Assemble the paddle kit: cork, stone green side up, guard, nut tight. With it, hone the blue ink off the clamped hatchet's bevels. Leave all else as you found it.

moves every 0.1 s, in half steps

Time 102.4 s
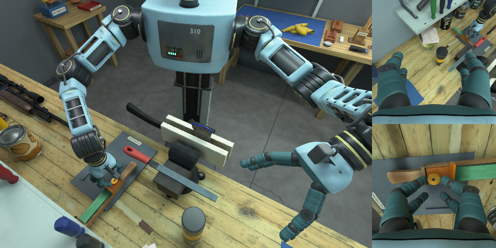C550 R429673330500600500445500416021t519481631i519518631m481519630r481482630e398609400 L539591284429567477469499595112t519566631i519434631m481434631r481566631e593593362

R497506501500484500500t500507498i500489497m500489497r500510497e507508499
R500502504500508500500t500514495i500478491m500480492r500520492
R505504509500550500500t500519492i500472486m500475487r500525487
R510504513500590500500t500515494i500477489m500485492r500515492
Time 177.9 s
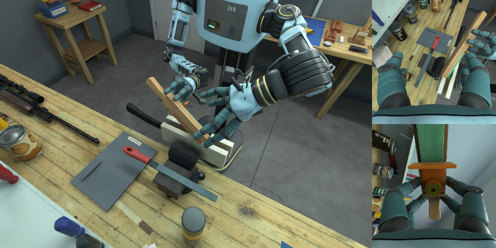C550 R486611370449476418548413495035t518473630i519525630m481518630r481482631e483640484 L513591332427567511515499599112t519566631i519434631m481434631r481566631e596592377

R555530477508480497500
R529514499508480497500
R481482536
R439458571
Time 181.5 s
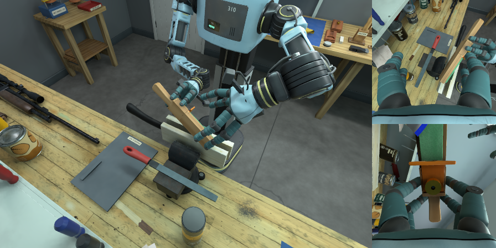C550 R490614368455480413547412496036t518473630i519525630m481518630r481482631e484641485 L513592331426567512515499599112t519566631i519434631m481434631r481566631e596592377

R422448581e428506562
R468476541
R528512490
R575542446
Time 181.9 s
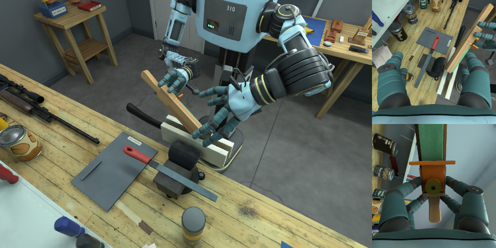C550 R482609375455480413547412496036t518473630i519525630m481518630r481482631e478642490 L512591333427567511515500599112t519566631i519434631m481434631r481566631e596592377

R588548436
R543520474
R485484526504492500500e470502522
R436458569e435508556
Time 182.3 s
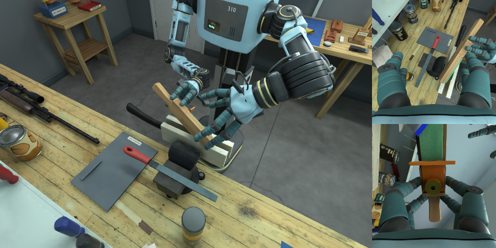C550 R490614368455480413547412496036t518473630i519525630m481518630r481482631e484641485 L513592331426567512515499599112t519566631i519434631m481434631r481566631e596592377

R424448582e428506562
R468476541e467502528
R522508494e510498487
R545522473
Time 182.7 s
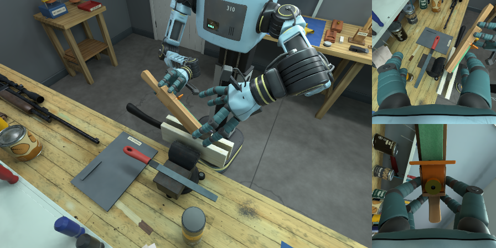C550 R482609375456480413547412496036t518473630i519525630m481518630r481482631e477642491 L512591333427567511515500599112t519566631i519434631m481434631r481566631e596592377

R539518479
hold
hold
hold
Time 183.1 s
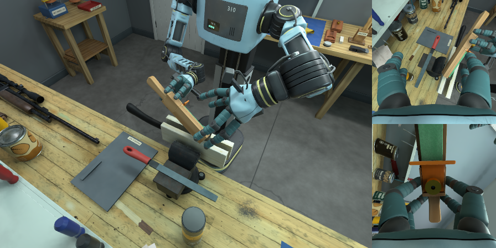C550 R486611371455480413548412496036t518473630i519525630m481518630r481482631e480642488 L513592331427567512515499599112t519566631i519434631m481434631r481566631e596592377

hold
R535518482
R555530464
R532514485
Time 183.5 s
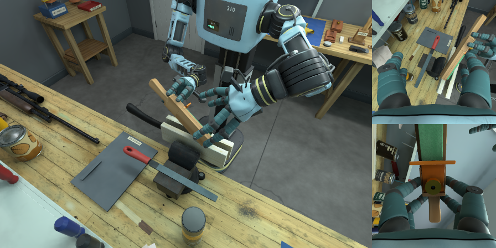C550 R489613369455480413547412496036t518473630i519525630m481518630r481482631e483641485 L512591332427567511515499599112t519566631i519434631m481434631r481566631e596592377

R483484527
R439458566e439508555
R425450580
R466474542
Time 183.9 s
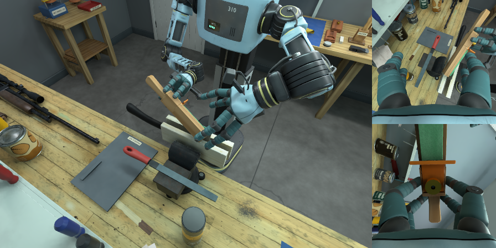C550 R483610374456480412547412496036t518473630i519525630m481518630r481482631e478642490 L513592331426567512515499599112t519566631i519434631m481434631r481566631e596592377

R525512491
R573540447
R588548436503494499500
R545520475
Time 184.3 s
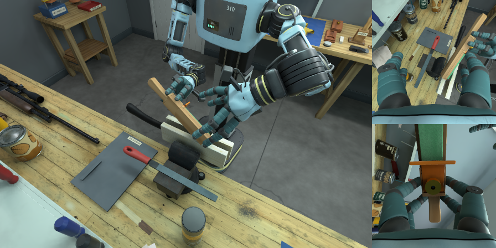C550 R488613369455480413547412496036t518473630i519525630m481518630r481482631e484641486 L512591332427567511515499599112t519566631i519434631m481434631r481566631e596592377

R485486526e472502521
R436458569e435506554
R422450581
R468476541
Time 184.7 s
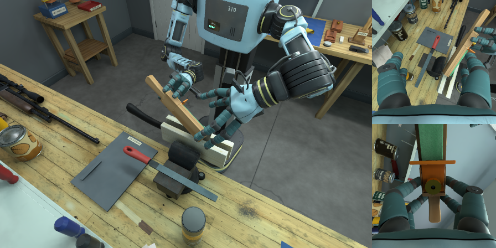C550 R483610374456481412547412496036t518473630i519525630m481518630r481482631e478642491 L513592332427567511515499599112t519566631i519434631m481434631r481566631e596592377

R526512489
R569540452501496498500
R575548446501496496500
R531524487501496496500
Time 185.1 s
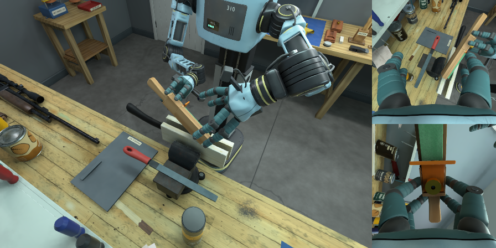C550 R488613370455480413547412496036t518473630i519525630m481518630r481482631e483642487 L513592332427567511515499599112t519566631i519434631m481434631r481566631e596592377

R476494533502498494500e474506526
R434470573
R422464583502498494500
R462486547
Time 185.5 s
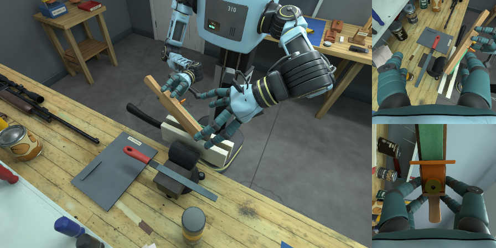C550 R481611376454481413545411495036t518473630i519525630m481518630r481482631e478643492 L513592332427567512515499599112t519566631i519434631m481434631r481566631e596592377

R513516499500498496500
R556542462501498496500i499456472m499461475r499540474
R567548451501498496500i499456472m499460475r499540474
R530522484i499456472m499460475r499540474
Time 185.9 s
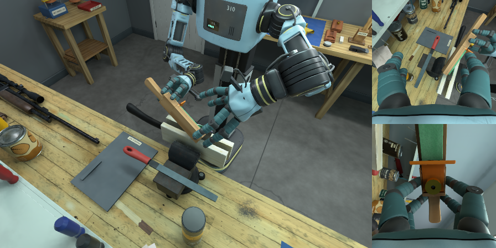C550 R484615373452481414543410495036t518473630i519525630m481518630r481482631e483643489 L513592332427567511515499599112t519566631i519434631m481434631r481566631e596592377

R484492530i499456472m499460475r499540474e476504523
R443466568i499456472m499460475r499540474e444506555
R429456579i499456472m499460475r499540474e436504563
R471478540i499456472m499461475r499540474e470500527
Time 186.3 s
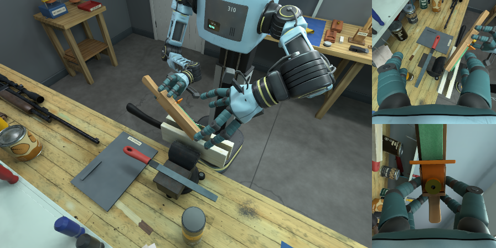C550 R479613378452482414543410495036t518473630i519525630m481518630r481482630e478644495 L513592332427567512515499599112t519566631i519434631m481434631r481566631e596592377

R527510487t501531487i499456473m499461476r499540475e514498482
R572536445i499456473m499461476r499540475e545492447
R585544433i499456472m499460475r499540474
R543518474503494499500i499456472m499460475r499540474
